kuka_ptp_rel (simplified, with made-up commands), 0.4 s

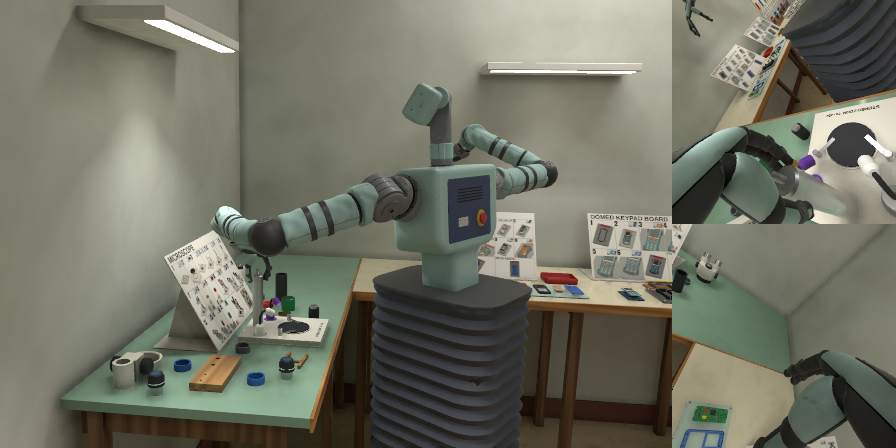R joints -49 82 81 119 128 -93 37, 303 -477 425, 0 0 -100, 100 6 0, 81, tips 13 -10 103, 18 89 104, 3 90 105. L joints 39 67 -33 89 138 -97 -47, 443 316 173, -1 1 -100, 10 99 1, 40, tips 13 -12 104, 20 -65 105, 4 -65 105. Torso joints 279. Base. Camera -829 1377 631, 66 -73 -17, -74 -67 2

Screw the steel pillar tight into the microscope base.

R: PTP_REL {A1 0.00, A2 0.25, A3 0.11, A4 -0.23, A5 0.11, A6 -0.08, A7 0.06}
L: PTP_REL {A1 -12.42, A2 9.20, A3 4.32, A4 18.18, A5 -30.71, A6 34.45, A7 39.26}
L: GRIP(39.5)
SET_torso({t1 -1.3})
